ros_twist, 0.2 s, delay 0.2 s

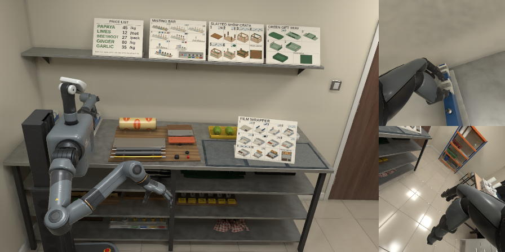R 489 -304 187, 0 0 -100, 100 -1 0, 96, tips 17 -13 122, 29 106 123, 6 107 125, -18 107 121. L -31 904 92, 23 -1 -97, 18 -98 5, 10, tips 17 -28 123, 25 -62 125, 6 -45 63, -14 -43 57. Base. Camera 493 -1433 1131, 10 90 -43, 99 -8 6

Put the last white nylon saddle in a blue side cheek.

right_twist: {linear: {x: 0.000, y: 0.000, z: 0.000}, angular: {x: 0.00, y: 0.00, z: 0.00}}
right_gripper: {position: 0.096}
right_thumb: {thumb_x: 0.000, thumb_y: 0.000, thumb_z: 0.000}
right_index: {index_x: 0.000, index_y: 0.000, index_z: 0.000}
right_middle: {middle_x: 0.000, middle_y: 0.000, middle_z: 0.000}
right_ring: {ring_x: 0.000, ring_y: 0.000, ring_z: 0.000}
left_twist: {linear: {x: 0.000, y: 0.000, z: 0.000}, angular: {x: 0.00, y: 0.00, z: 0.00}}
left_gripper: {position: 0.013}
left_thumb: {thumb_x: -0.001, thumb_y: 0.006, thumb_z: 0.001}
left_index: {index_x: 0.000, index_y: -0.010, index_z: 0.001}
left_middle: {middle_x: 0.000, middle_y: 0.000, middle_z: 0.000}
left_ring: {ring_x: 0.000, ring_y: 0.000, ring_z: 0.000}
cmd_vel: {linear: {x: 0.000, y: 0.000}, angular: {z: 0.00}}
